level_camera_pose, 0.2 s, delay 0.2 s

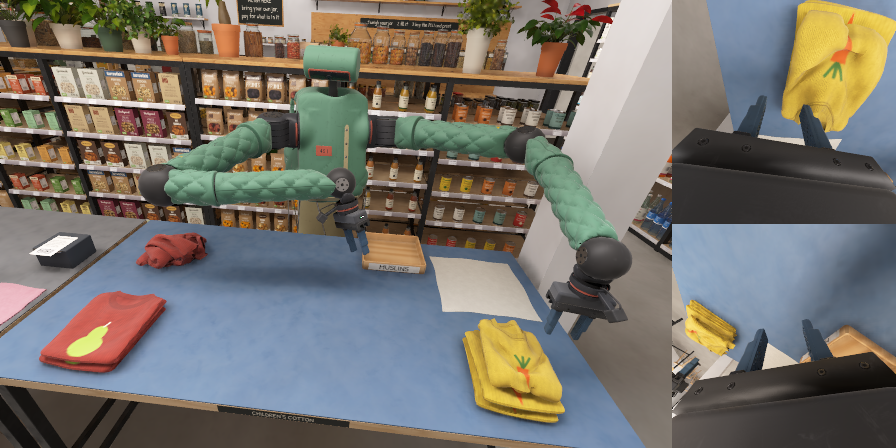R 95 531 800, 32 92 -22, -55 37 75, 49. L 563 560 530, -1 100 -1, -97 -1 24, 47. Base. Camera 711, 2 49 87, 100 -5 0
R524633450532592478445537575049 L641640382499600499403499524047 B500500500

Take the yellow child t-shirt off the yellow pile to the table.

R541633447531589466458545579049 L640641385496600498414498551044
